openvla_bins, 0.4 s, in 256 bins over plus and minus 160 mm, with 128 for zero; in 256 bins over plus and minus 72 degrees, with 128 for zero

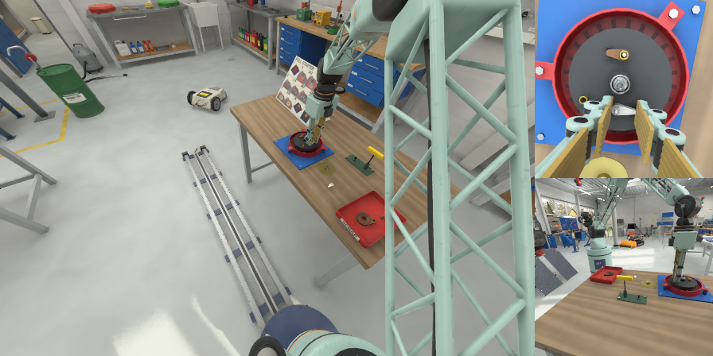R 243 -206 956, 0 62 78, 86 -40 32, 32. Base. Camera 696, 0 -62 -78

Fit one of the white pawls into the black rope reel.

128 128 128 127 128 128 61 128 128 128
